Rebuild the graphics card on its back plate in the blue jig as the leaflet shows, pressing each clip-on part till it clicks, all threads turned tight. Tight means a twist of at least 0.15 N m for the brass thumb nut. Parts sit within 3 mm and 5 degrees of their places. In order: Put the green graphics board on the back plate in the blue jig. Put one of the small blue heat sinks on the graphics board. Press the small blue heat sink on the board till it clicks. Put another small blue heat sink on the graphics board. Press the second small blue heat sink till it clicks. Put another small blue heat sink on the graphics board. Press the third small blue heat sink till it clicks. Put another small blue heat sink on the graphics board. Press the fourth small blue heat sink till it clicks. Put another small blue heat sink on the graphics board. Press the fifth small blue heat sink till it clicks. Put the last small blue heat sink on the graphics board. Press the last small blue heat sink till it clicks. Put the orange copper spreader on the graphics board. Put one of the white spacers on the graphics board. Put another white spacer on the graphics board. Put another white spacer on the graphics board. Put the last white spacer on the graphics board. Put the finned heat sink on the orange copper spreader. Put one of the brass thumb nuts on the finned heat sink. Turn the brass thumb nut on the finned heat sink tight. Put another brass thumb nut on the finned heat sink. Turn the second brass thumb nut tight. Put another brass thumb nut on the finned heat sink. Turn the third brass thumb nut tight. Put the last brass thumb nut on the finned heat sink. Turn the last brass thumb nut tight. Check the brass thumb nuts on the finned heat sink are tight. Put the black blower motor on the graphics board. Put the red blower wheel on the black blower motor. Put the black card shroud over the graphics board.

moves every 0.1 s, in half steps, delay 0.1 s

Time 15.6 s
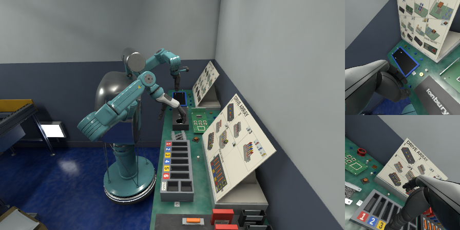C531 R494612425499600500598501482096t515488623i521606624m504606625e420595387 L503624544498597477497477403015t515468624i521438626m504438625e475576595

R497512499e488510506 L497512499e505512502
R496504500e488500504 L497504499
hold
L500504500500500500500
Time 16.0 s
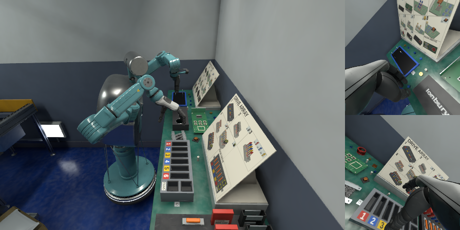C531 R494615425500600500598500482096t515488623i521606624m504606625e418598388 L503626544499598478497478402015t515468624i521438626m504438625e476579595

L500502500
hold
hold
L515508499e498496496
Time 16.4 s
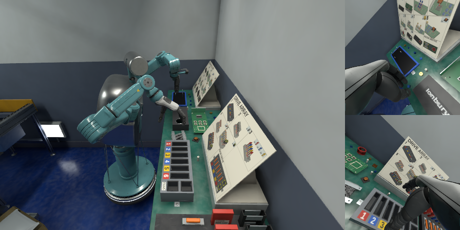C531 R494615425500600500598500482096t515488623i521606624m504606625e418598388 L502626544499598478497478402015t515468624i521438626m504438625e476579595

L533516499e496490488
L555524498e495484478
L573532498e502494470
L592538500499500498500e520518460
